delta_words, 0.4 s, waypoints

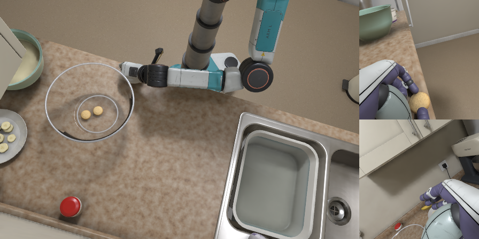R -289 554 637, 47 32 -82, -86 -4 -51, 93, tips 15 -10 122, 21 103 119, 4 105 123, -13 105 119, -28 101 98. L -82 950 528, 5 90 44, 99 0 -13, 10, tips 18 -26 104, 18 -68 105, 6 -34 78, -8 -30 71, -17 -31 64. Camera 950, 10 94 32, 99 -11 0

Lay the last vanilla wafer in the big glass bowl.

L right 9 up 70 near 7 ccw 15 close 3t500499500i500504498m500500500r500500499l501500500
